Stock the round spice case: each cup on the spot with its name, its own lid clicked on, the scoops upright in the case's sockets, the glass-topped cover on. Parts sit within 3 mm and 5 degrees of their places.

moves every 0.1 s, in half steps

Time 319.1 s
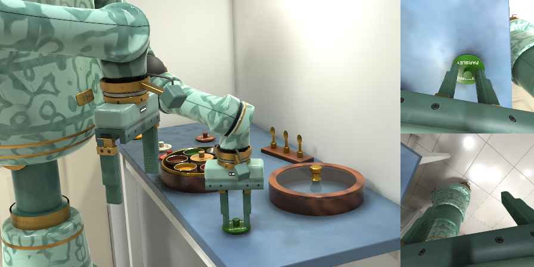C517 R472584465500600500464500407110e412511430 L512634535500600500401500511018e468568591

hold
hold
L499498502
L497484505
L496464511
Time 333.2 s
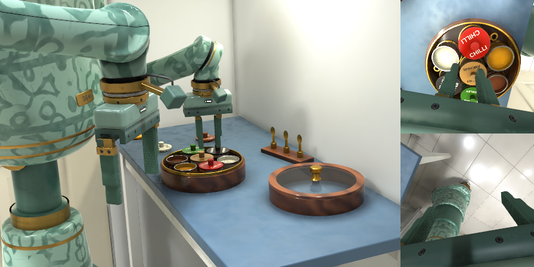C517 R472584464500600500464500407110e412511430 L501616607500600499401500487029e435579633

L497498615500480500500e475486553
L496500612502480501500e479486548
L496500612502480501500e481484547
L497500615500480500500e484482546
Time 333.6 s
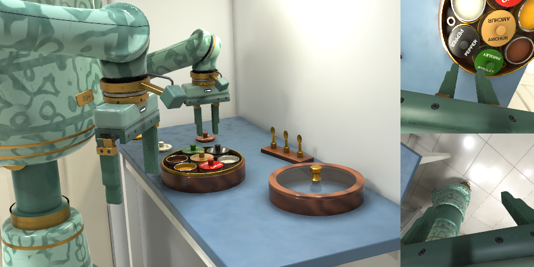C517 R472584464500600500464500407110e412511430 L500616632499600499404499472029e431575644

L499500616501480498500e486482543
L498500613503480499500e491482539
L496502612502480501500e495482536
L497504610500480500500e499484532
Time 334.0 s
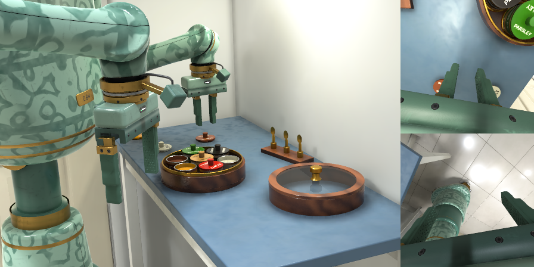C517 R472583465500600500464500407110e412511430 L499616656500600499409499458029e428571653

L495512609500480500500e502486527
L497520607503480499500e508488526
L499526592503482499500e509490520
L498530566503488499500e511494509
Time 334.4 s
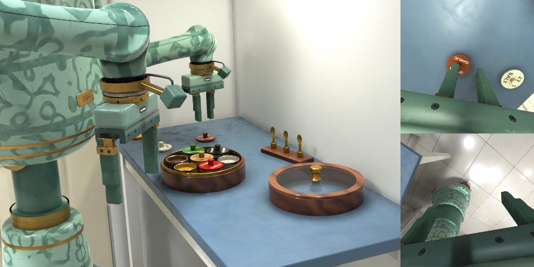C517 R472584465500600500464500407110e412511430 L499620678500600499416499445029e430569658

L499526541503494499500
hold
L499504502
L498500499500500500500
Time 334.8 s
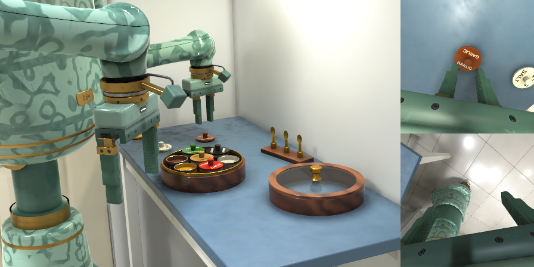C517 R472584465500600500464500407110e412511430 L498624684500600500418500443029e431568659

hold
L500500500
L501512498
L501532498
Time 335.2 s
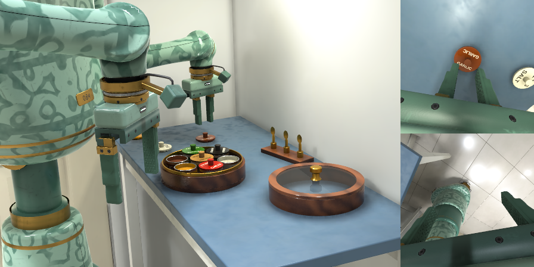C517 R472584465500600500464500407110e412511430 L498625684500600500418500443029e431568659

L501542498
L501542498
L501532498
L500520500
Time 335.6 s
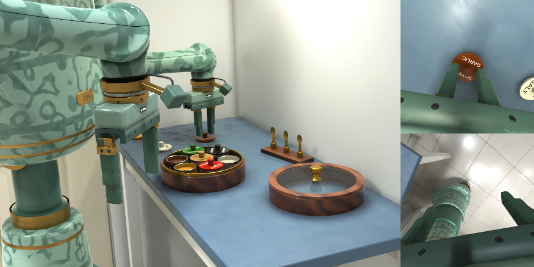C517 R472584465500600500464500407110e412511430 L499633683500600500418499443029e432569657

L498512499
hold
hold
L499500502
hold
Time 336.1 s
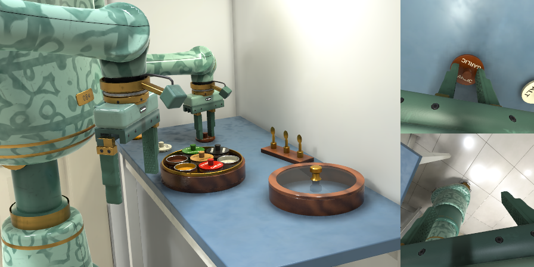C517 R472584465500600500464500407110e412511430 L499635683500600500418500443029e432569657

L499500502500500500471
hold
hold
hold
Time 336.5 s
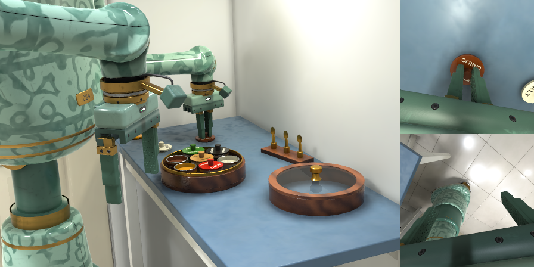C517 R472584465500600500464500407110e412511430 L499635683500600500418500443013e432569657

L500488496
L499466490500502500500
L498446468500508500500e484504492
L495438439500514500500
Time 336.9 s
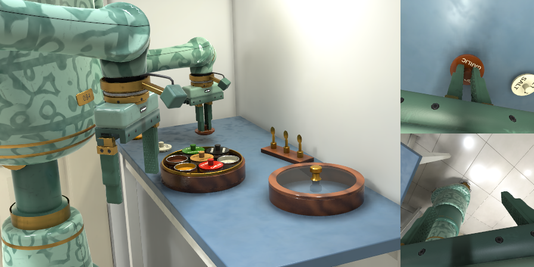C517 R472584465500600500464500407110e412511430 L498627679500600500416500446013e430569657

L491444413500518500500
L489454401499522502500
L489464393499524502500e486510477
L490472392499524502500e490512473
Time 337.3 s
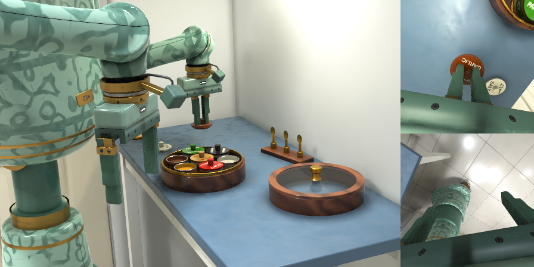C517 R472584465500600500464500407110e412511430 L496617657500600501408501460013e425571652

L489476389497524501500e496512472
L489480389497526501500e501512470
L489486389499526502500e505514468
L490490387499526502500e510514464
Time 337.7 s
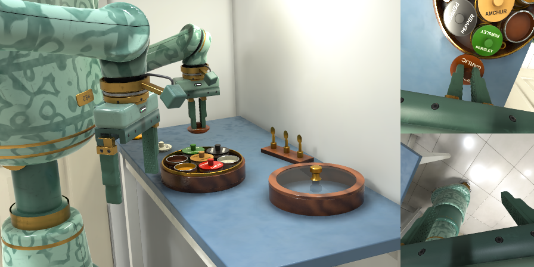C517 R472584465500600500464500407110e412511430 L494613634500600501402500479013e425574646

L490492387499524502500e513516459
L489496389497524501500e513516454
L491502402498522499500e511514458
L494510424500518500500
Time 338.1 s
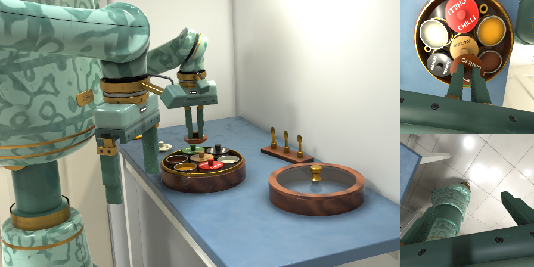C517 R472584464500600500464500407110e412511430 L493613612500600500400500495013e427577637

L495512453500510500500
L498506480497504501500
hold
hold
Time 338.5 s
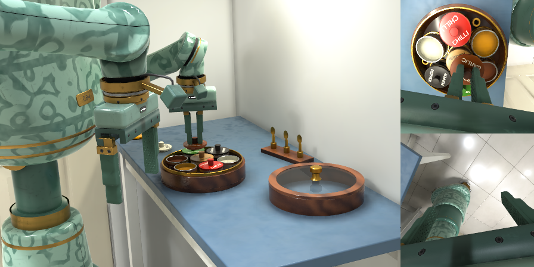C517 R472584465500600500464500407110e412511430 L492614607500600500400500499013e428578635

hold
L478510510
L455520517
L447524522
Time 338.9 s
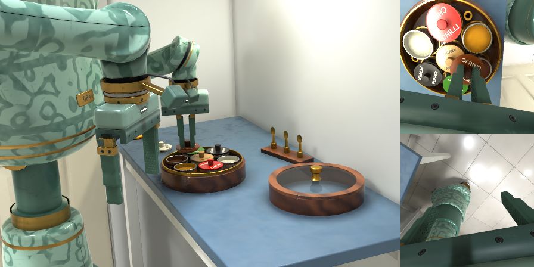C517 R472584465500600500464500407110e412511430 L486617610500600500400500498013e423576639

L453522521
L470522512
L487520506
L496518502
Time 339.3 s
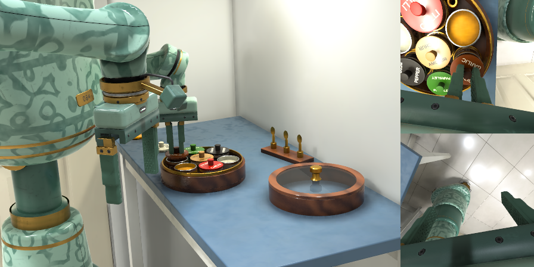C517 R472584465500600500464500407110e412511430 L481622612499600500400499498013e417573645

L500518500
L500522500
L500526500
L499526502
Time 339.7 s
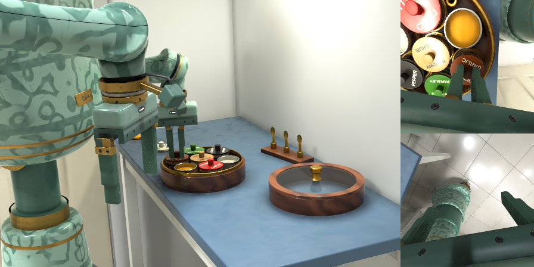C517 R472583464500600500464500407110e412511430 L481624612500600500400500498013e417572646

hold
hold
hold
L500508500
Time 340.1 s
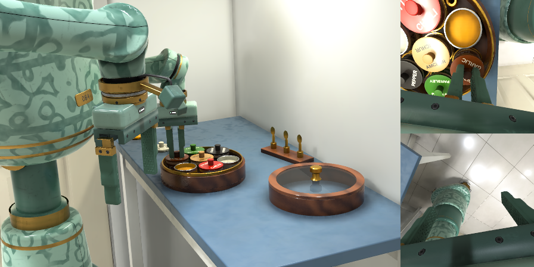C517 R472584464500600500464500407110e412511430 L481624612500600500400500498013e417572646

L500494500
L500492500
hold
L497496501
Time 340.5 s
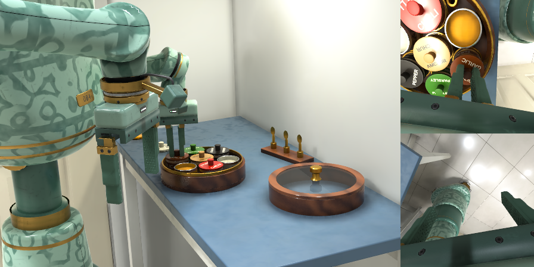C517 R472583465500600500464500407110e412511430 L481623612500600499400499498013e417573646

hold
hold
L500506500
L500510500
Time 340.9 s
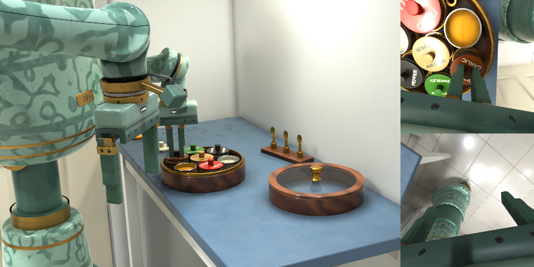C517 R472584465500600500464500407110e412511430 L481624612499600499400499498013e417572646

hold
L500504500
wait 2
L500504500501500498516
hold
